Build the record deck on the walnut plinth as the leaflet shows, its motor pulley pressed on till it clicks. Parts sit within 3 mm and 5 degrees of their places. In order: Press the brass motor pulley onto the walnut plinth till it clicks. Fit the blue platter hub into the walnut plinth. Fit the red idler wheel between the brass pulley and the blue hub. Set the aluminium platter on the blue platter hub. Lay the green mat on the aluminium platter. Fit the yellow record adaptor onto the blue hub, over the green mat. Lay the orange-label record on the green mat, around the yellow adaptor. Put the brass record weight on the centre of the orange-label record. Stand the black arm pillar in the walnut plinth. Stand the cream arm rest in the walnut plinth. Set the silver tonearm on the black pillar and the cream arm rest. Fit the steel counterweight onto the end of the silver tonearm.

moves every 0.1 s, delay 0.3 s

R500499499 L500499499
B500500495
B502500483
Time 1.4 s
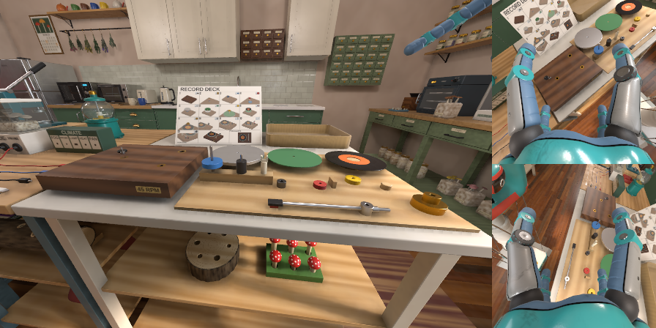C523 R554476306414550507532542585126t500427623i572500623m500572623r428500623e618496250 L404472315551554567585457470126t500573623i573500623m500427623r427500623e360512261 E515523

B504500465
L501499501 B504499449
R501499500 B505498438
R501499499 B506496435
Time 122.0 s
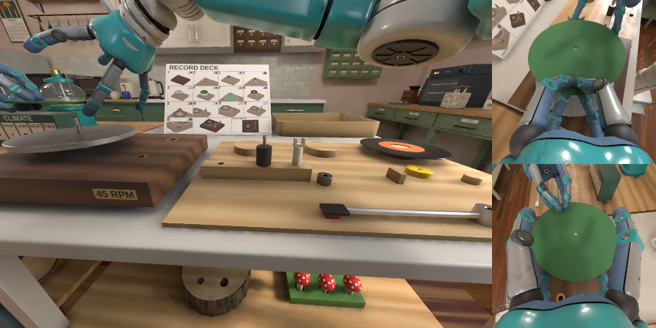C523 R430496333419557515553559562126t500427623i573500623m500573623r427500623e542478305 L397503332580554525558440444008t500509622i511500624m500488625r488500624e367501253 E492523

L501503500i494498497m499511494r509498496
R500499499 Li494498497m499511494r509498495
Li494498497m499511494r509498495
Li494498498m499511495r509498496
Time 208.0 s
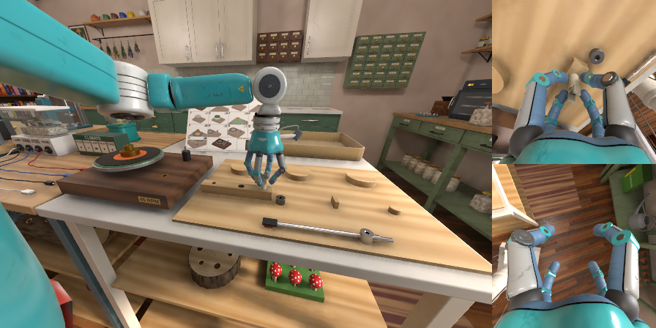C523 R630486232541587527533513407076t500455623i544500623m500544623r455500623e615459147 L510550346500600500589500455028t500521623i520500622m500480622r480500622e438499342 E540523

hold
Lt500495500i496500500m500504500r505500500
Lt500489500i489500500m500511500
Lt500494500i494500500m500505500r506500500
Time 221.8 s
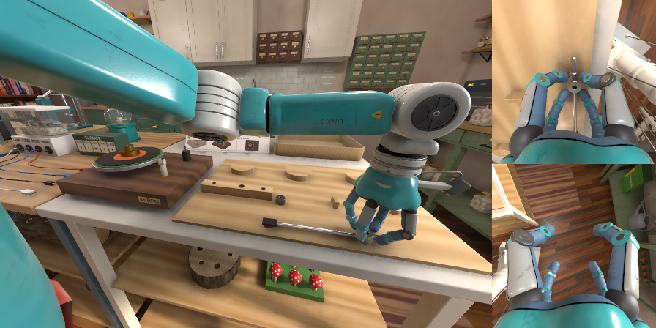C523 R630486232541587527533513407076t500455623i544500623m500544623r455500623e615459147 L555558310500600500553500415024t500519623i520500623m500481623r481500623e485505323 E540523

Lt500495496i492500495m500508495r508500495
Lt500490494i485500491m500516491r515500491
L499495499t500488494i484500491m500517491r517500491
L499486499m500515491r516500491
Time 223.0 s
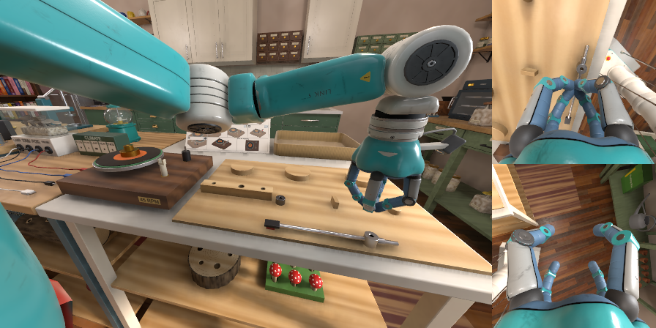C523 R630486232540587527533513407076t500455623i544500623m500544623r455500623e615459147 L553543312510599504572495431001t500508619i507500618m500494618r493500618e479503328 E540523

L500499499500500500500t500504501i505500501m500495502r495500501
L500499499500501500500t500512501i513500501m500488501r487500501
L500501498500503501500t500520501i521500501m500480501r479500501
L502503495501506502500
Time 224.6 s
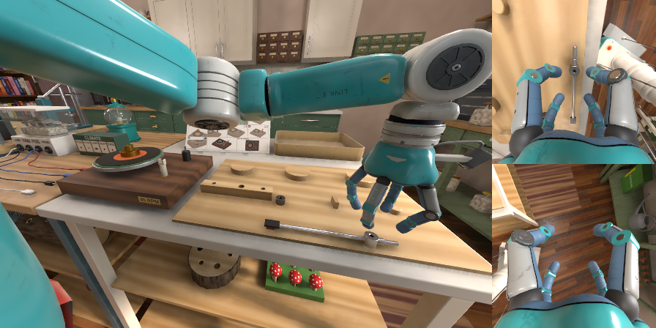C523 R630486232541587527533513407076t500455623i544500623m500544623r455500623e615459147 L555547308501600501554500416052t500533623i533500623m500468623r467500623e486500325 E540523

hold
Lt500498500i498500500m500502500r502500500
L500502500t500494500i495500500m500505500r505500500
L501507501m500505500
L501511501t500494500i495500500m500506500r505500500
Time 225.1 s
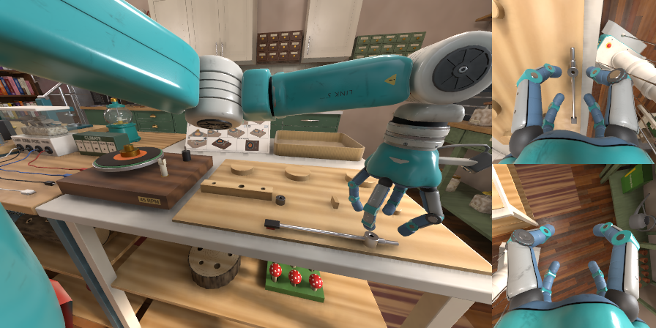C523 R630486232541587527533513407076t500455623i544500623m500544623r455500623e615459147 L555547307500600500552500415052t500533623i533500623m500468623r467500623e486500324 E540523

L501514500t500496500i495500500m500505500r505500500
L500515500500500500500t500498500i498500500m500502500r502500500
L500514500t500494498i492500498m500508497r508500498
L500511499t500499500i499500500m500502500r501500500
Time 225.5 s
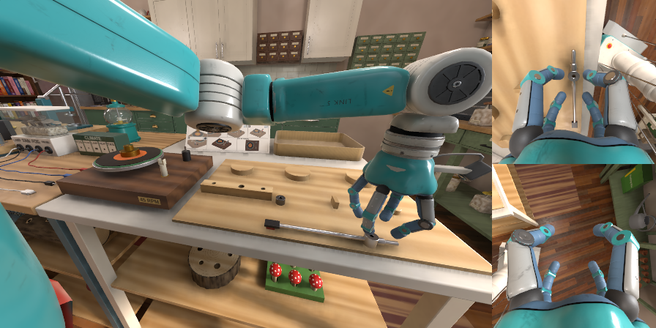C523 R630486232541587527533513407076t500455623i544500623m500544623r455500623e615459147 L556553308500600500552500415038t500525623i527500623m500474623r473500623e486502323 E540523

L500508499i499500500r501500500
Lm500498501r499500501
L499500500
hold
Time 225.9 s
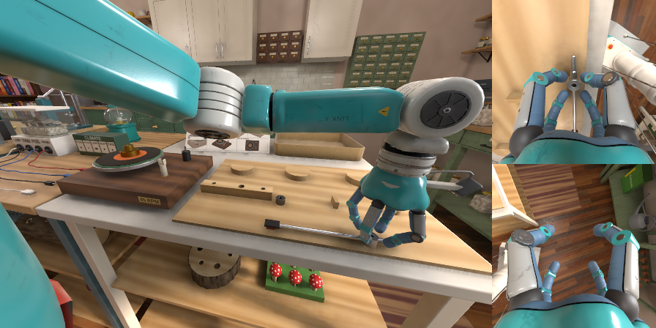C523 R630486232541587527533513407076t500455623i544500623m500544623r455500623e615459147 L556558308500600500552500415032t500523623i523500623m500477623r477500623e486505322 E540523

hold
L500498499t500498500i499500500m500502500r502500500
Lt500490500i491500500m500510500r510500500
Lt500497499i497500499m500504499r504500499
Lt500499500i499500500m500501500r502500500
Lt500495500i496500500m500505500r506500500
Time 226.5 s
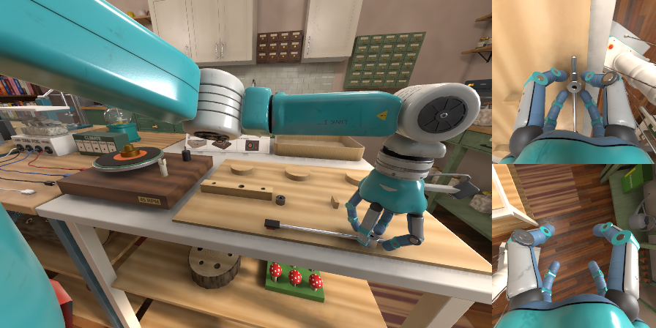C523 R630486232541587527533513407076t500455623i544500623m500544623r455500623e615459147 L556559308500600500552500415031t500522623i523500623m500477623r477500623e486505322 E540523

Lt500496500i497500501m500504500r504500500
Lt500495500i496500501m500505500r505500500
Lt500498499i497500500m500502499r502500499
Lt500492496i490500495m500511494r511500494
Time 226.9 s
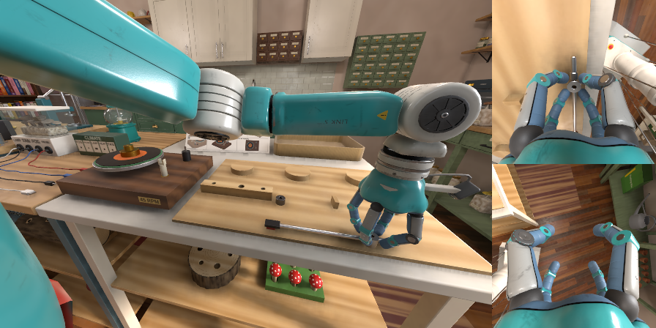C523 R630486232541587527533513407076t500455623i544500623m500544623r455500623e615459147 L556559308500600500552500415020t500516623i518500623m500483624r483500624e486505322 E540523

Lt500487493i483500490m500520489r519500489
Lt500485491i480500487m500522487r522500487
L499497499t500489494i486500492m500517491r516500492
L499495499
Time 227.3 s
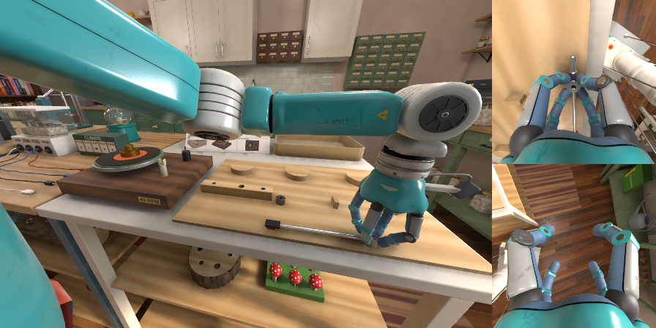C523 R630486232541587527533513407076t500455623i544500623m500544623r455500623e615459147 L556559308500600500552500415017t500514623i516500623m500484623r485500623e486505322 E540523

L500491500i485500492
L500488500
L499490500
hold
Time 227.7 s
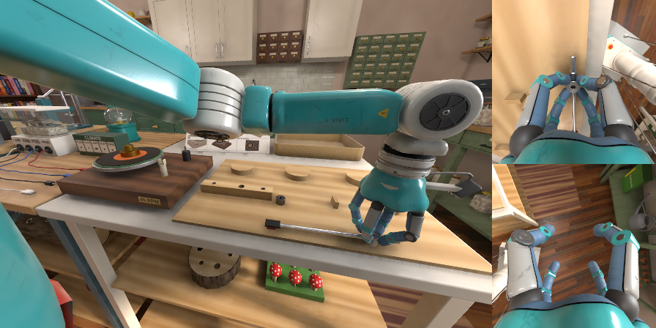C523 R630486232541587527533513407076t500455623i544500623m500544623r455500623e615459147 L556557308500600500552500415017t500514623i516500622m500484623r485500623e486504323 E540523

hold
L499491499
L499483500500499500500e501497501
L497477503501493498500
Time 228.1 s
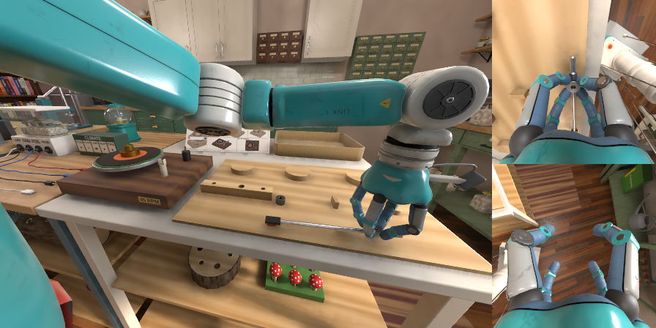C523 R630486232541587527533513407076t500455623i544500623m500544623r455500623e615459147 L556555308500600500552500415017t500514623i516500622m500484623r485500623e486503323 E540523

L493475507502486495500
L486475516503480492500
L480478522503476489500
L477482527502473487500
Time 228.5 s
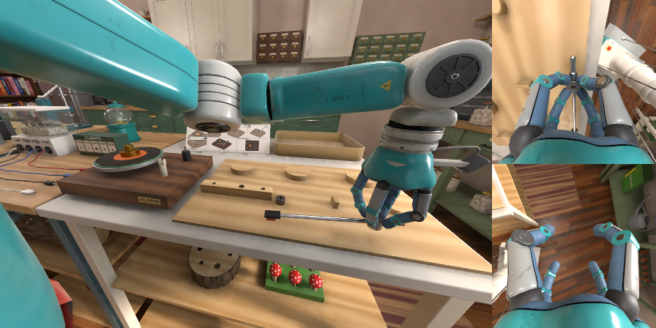C523 R630486232541587527533513407076t500455623i544500623m500544623r455500623e615459147 L555546309504600502561499421017t500514623i516500622m500484623r485500623e484501326 E540523

L475485529502473487500
L474489531502473487500e459511512
L473491532502473486500t500488494i483499491m500520489r518499490e457513508
L470491532503474485500t500487493i481499489m500522488r520499488
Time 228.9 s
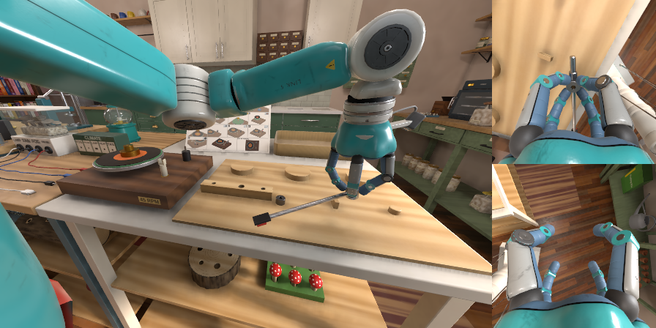C523 R630486232540587527533513407076t500455623i544500623m500544623r455500623e615459147 L546538321520597510585488449017t500514623i516500622m500484623r485500623e468503335 E540523

L468490533503474485500t500488494i483499491m500520489r518499490
L465491534502474487500t500490495i485499492m500517491r516499492
L464491535501475489500i485499492r515499492
L461491536499476492500i485499492r516499492
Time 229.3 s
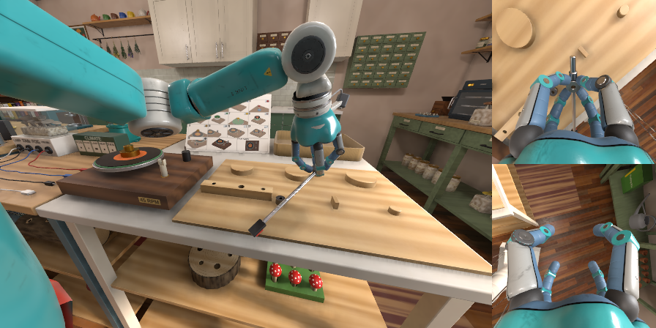C523 R630486232540587527533513407076t500455623i544500623m500544623r455500623e615459147 L533534337535590525594468485017t500514623i516500622m500484623r486500623e448507338 E540523

L460491535497478495500i485499492r516499492
L459490534498481497500
L458490533499483499500e468494497
L456491531499485500500
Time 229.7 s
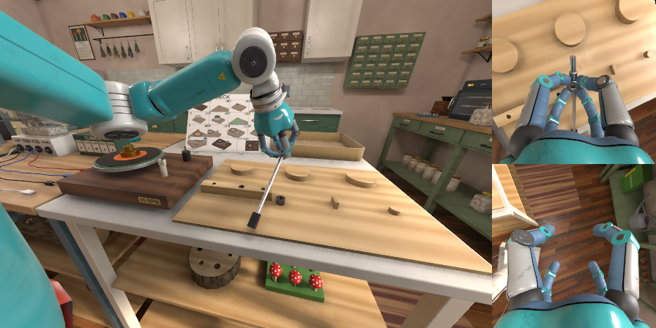C523 R630486232540587527533513407076t500455623i544500623m500544623r455500623e615459147 L519531351536586536589457516017t500514623i516500622m500484623r485500623e434508338 E540523

L455491528499487501500
L453490526498490503500
L452490524496492505500
L451490521492494508500
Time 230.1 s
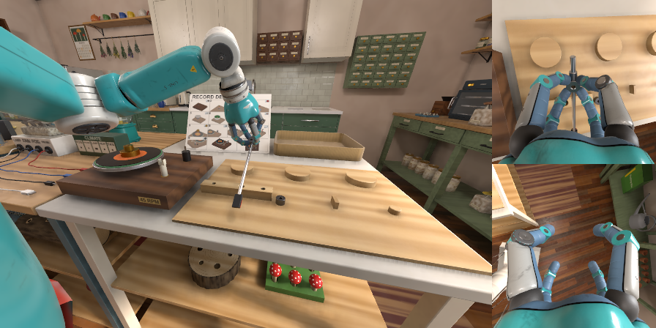C523 R630486232541587527533513407076t500455623i544500623m500544623r455500623e615459147 L500527366528586542581456538017t500514623i516500622m500484623r485500623e419505338 E540523

L450490518488496510500
L449490516485498510500
L448491514484500509500e485482496
L448495512484502507500
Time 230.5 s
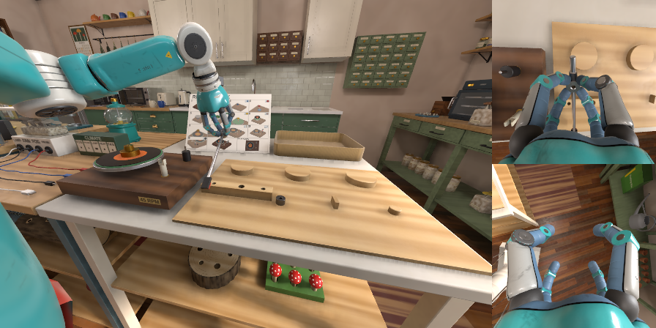C523 R630486232541587527533513407076t500455623i544500623m500544623r455500623e615459147 L476523377513593534580470552017t500514623i516500622m500484623r485500623e404493336 E540523

L451502511485503506500t500489494i484499491m500519490r517499491e486484494
L462512508487503504500t500490495i485499492m500517491r516499492e490485496
L475521505490503502500i485499492r516499492
L488521503494502501500i485499492r516499492
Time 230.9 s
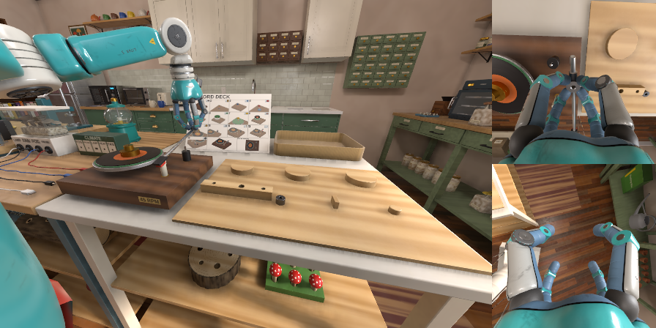C523 R630486232541587527533513407076t500455623i544500623m500544623r455500623e615459147 L453521383502599511584492554017t500514623i515500622m500484623r485500623e397486333 E540523

L497516501497501501500i485499492r516499491
L500508499
L501502499500500500500i485499492r516499491
Li485499492r516499492
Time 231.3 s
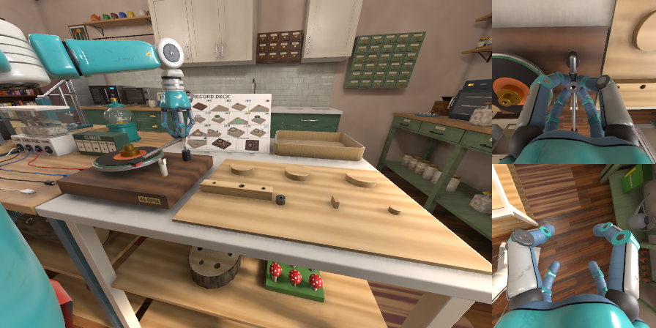C523 R630486232541587527533513407076t500455623i544500623m500544623r455500623e615459147 L446530384500600500585500552017t500514623i515500622m500484623r485500623e396486333 E540523

Li485499492r516499492
L500498500i485499492r516499492
L500499503499500500500i485499492r516499491
L500500506498499500500i485499492r516499491
L501501508498499500500i485499492r516499491
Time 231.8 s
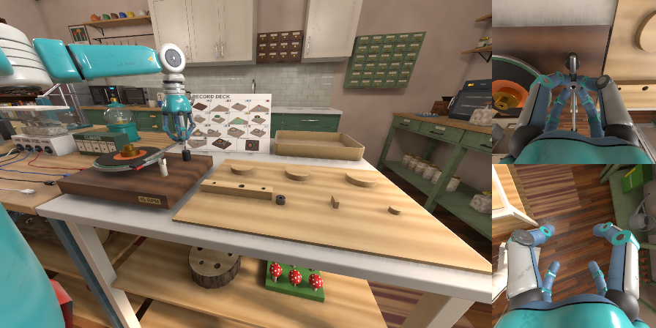C523 R630486232541587527533513407076t500455623i544500623m500544623r455500623e615459147 L447531384500600500585500552017t500514623i515500622m500484623r485500623e396486333 E540523

L501502507498499500500i485499492r516499491
L500502505i485499492r516499491
L500502503499499500500i485499492r516499492
L500502501i485499492r516499492
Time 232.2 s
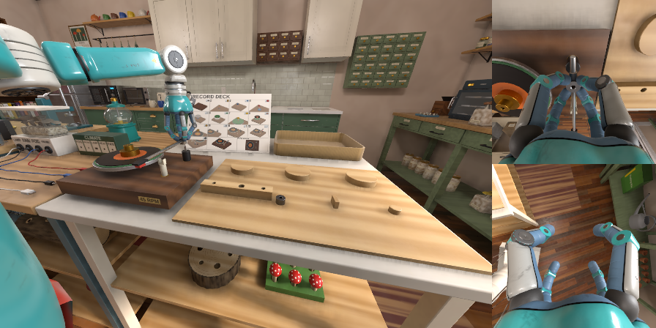C523 R630486232541587527533513407076t500455623i544500623m500544623r455500623e615459147 L447532387500600497585501553017t500514623i515500622m500484623r486500623e400487335 E540523

L500502499i485499492r516498491
L499502499i485498492r516498491
L499503499i485498492r516498491
L500506499i485498492r516498491
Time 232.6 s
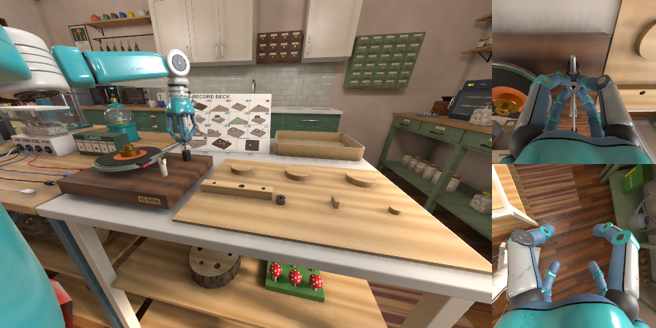C523 R630486232541587527533513407076t500455623i544500623m500544623r455500623e615459147 L447533388500600496584502554017t500514623i515500622m500484623r485500623e401488335 E540523

L500507499i485498492r516498491
L500508500i485498492r516498491
L500507500i485498492r516498492
L499504499i485498492r516498492
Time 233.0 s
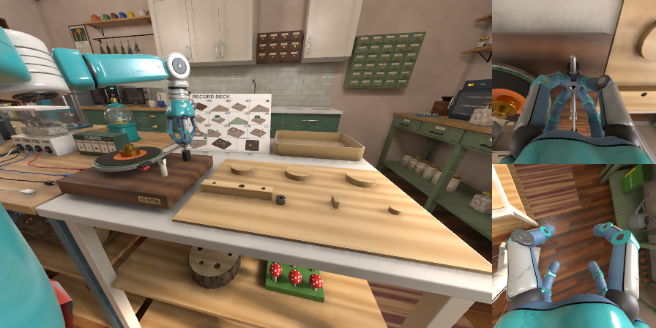C523 R630486232541587527533513407076t500455623i544500623m500544623r455500623e615459148 L447535388500600496584502554017t500514623i516500622m500484623r486500623e401489335 E540523

L499500499i485498492r516498492
Lt500488494i483498491m500520489r518498490
Lt500490495i485498492m500517491r516498491
Lt500492497i489499495m500513494r512499494
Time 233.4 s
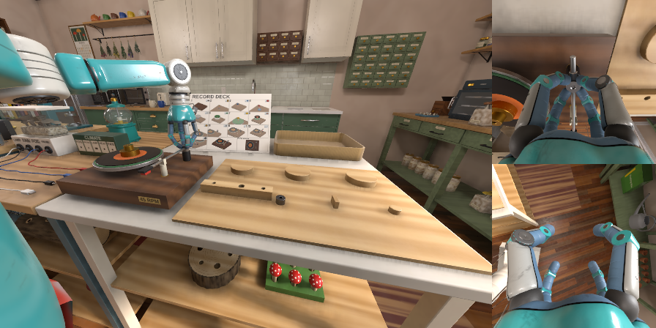C523 R630486232541587527533513407076t500455623i544500623m500544623r455500623e615459148 L447538388500600496584502554017t500514623i516500622m500484623r486500623e401490335 E540523

Lt500497499i496500498m500505498r504500498
L499498500t500501500i501500500m500499500r499500500
L499496500t500502500i502500500m500498500r498500500
L500494500t500503500i503500500m500497500r497500500
L500487499501500500500t500504500i504500500m500496500r496500500
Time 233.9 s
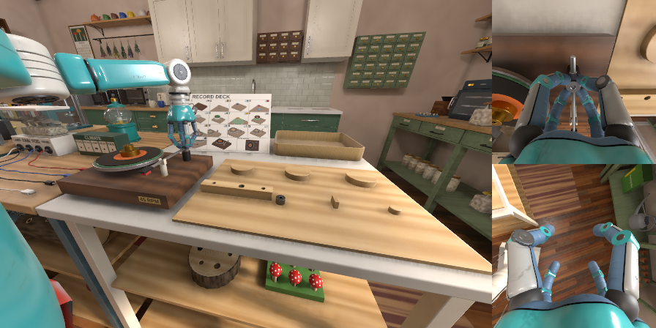C523 R630486232541587527533513407076t500455623i544500623m500544623r455500623e615459148 L447538388500600496584502554018t500515623i516500623m500483623r485500623e401490335 E540523

L502481498502501500500t500507500i507500500m500494500r492500500
L511477495506504498500t500506500i505500501
L521477490509507496500
L533484484513509495500t500502500r498500500
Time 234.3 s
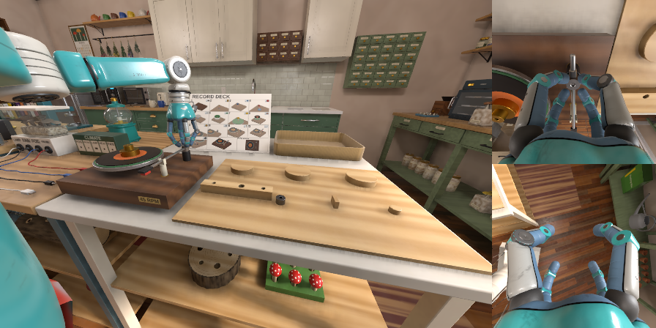C523 R630486232541587527533513407076t500455623i544500623m500544623r455500623e615459147 L447535388500600497584502554026t500519623i520500623m500480623r481500623e401488335 E540523

L542493481516511495500i501500500e499507498
L546499479517511495500e504513500
L547503478517511495500e509515502
L547505476516511495500
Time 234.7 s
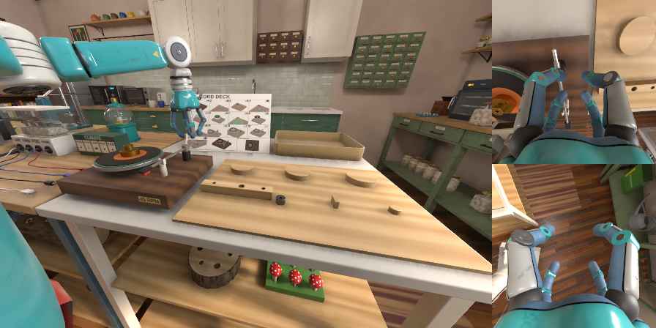C523 R630486232541587527533513407076t500455623i544500623m500544623r455500623e615459148 L456527384505599510589491545035t500524623i524500623m500476623r475500623e399486334 E540523

L546505474514511495500
L544505472509512496500
L542504471502512498500
L541504470494513500500
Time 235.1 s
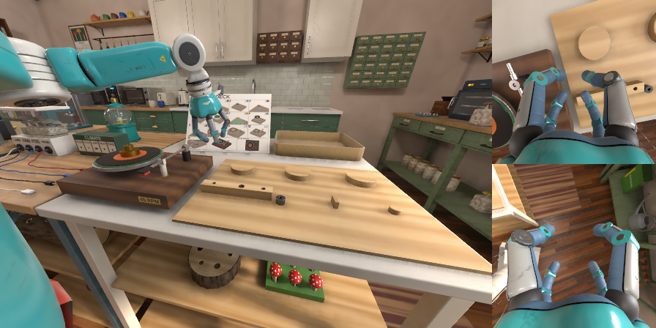C523 R630486232541587527533513407076t500455623i544500623m500544623r455500623e615459148 L480529373517592535594474522036t500524623i525500623m500476623r475500623e404495335 E540523

L540504469488514502500
L539505467486514502500
L537507466487513501500
L535512467488513501500
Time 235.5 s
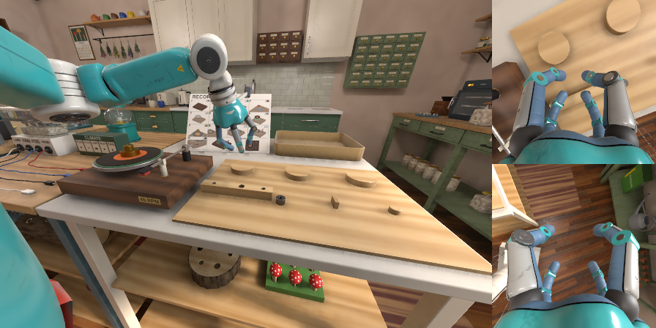C523 R630486232541587527533513407076t500455623i544500623m500544623r455500623e615459147 L499532360525592529596472505036t500524623i525500623m500476623r475500623e418500339 E540523

L532516470489513500500e531517497
L523521478492511499500e521518494
L514524486495508499500
L506521494497505499500
